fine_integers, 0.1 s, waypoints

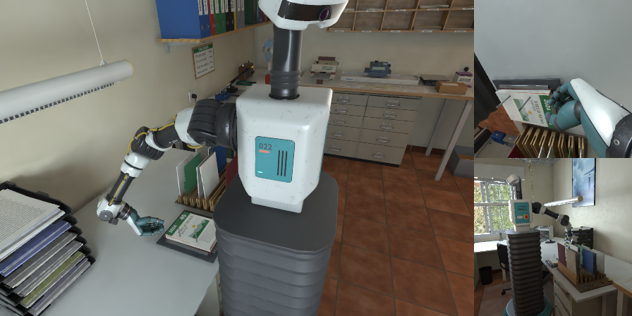R -74 -491 75, -57 79 -21, 25 -8 -96, 14, tips 15 32 124, 21 62 125, 4 61 125, -13 62 122, -27 63 109. Base. Camera 559 107 864, -80 -31 -51, -34 94 -4
-7404,-49137,7489,-16593,-6881,3354,1429,1493,3246,12385,2073,6204,12496,413,6146,12492,-1297,6168,12159,-2726,6272,10922,0,0,0

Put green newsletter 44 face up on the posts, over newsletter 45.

-1422,-44460,11709,-12027,-13063,6672,1491,1488,3262,12384,2079,6109,12505,416,6192,12507,-1346,6216,12165,-2724,6358,10918,20,-1,1
